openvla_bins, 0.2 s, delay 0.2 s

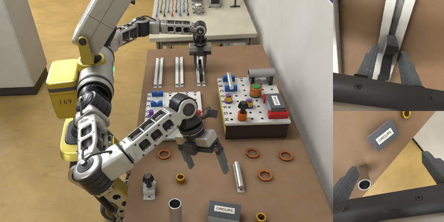R 119 161 1010, 36 83 43, 76 1 -66, 110. L 177 -241 1830, 6 79 61, 100 -3 -6, 36. Base. Camera 976, -6 -79 -61

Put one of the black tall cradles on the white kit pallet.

128 128 128 128 128 128 255 128 127 128 128 128 128 1 128 128 128
